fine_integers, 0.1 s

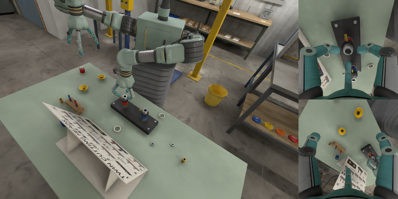R 345 -351 310, 0 0 -100, 0 100 0, 142, tips 0 -82 147, 71 41 147, -71 41 147. L 427 -66 120, 0 -1 -100, -100 -2 0, 45, tips 0 31 132, 26 -15 132, -26 -15 132. Base. Camera 955 161 685, -70 -11 -71, -29 95 13
34519,-35060,30992,11,31410,-40,14210,0,-8183,14668,7072,4081,14673,-7071,4081,14674,42718,-6616,12042,22363,-21947,78,4528,0,3132,13234,2597,-1505,13203,-2642,-1540,13219,0,0,0

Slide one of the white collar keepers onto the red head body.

34508,-35065,30996,12,31408,-59,14210,0,-8180,14669,7068,4079,14675,-7068,4079,14675,42074,-3018,14123,21683,-22620,49,4704,0,3150,13262,2710,-1561,13202,-2754,-1595,13216,-15,-15,-2
